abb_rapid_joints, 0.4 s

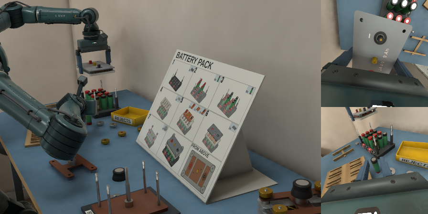R joints 44 52 -76 130 -164 25 43, 400 -14 59, 50 80 -34, 84 -54 -2, 32. L joints 107 42 -109 79 -76 86 -57, 542 272 129, 0 0 -100, -100 2 0, 106. Torso joints 293. Base. Camera -33 -1374 485, 44 85 -29, 88 -48 -5
T_ROB_R: MoveAbsJ [44.2,52.4,-75.7,129.5,-163.6,24.7,42.5], vmax, fine, tool0;
T_ROB_R: g_MoveTo 31.7;
T_ROB_L: MoveAbsJ [107.4,42.5,-108.8,79.1,-76.1,85.7,-56.8], vmax, fine, tool0;
T_ROB_L: g_MoveTo 105.7;
Set_torso [293.2];
Set_base [0.0,0.0,0.0];

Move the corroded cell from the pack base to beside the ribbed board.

T_ROB_R: MoveAbsJ [60.0,47.5,-73.8,132.2,-136.7,46.1,43.7], vmax, fine, tool0;
T_ROB_R: g_MoveTo 24.7;
T_ROB_L: MoveAbsJ [107.6,42.5,-108.7,79.1,-76.0,85.9,-56.8], vmax, fine, tool0;
T_ROB_L: g_MoveTo 95.8;
Set_base [-0.1,0.0,0.0];
